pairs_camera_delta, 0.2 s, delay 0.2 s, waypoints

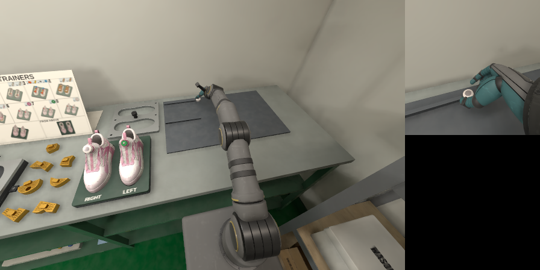R -22 -240 900, -64 22 73, 44 -68 59, 24, tips 13 14 105, 13 65 105, 5 36 62. Base. Head -12 48. Camera 1387, 0 -67 -74

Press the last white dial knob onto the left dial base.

position x=+14 y=+6 z=+23 rotation rx=-0.3 ry=+0.8 rz=+4.3 thumb thumb_x=+0 thumb_y=+0 thumb_z=+0 index index_x=+0 index_y=+1 index_z=+0 middle middle_x=+0 middle_y=+0 middle_z=+1 | base forward=+0 left=-1 turn_left=+0.0
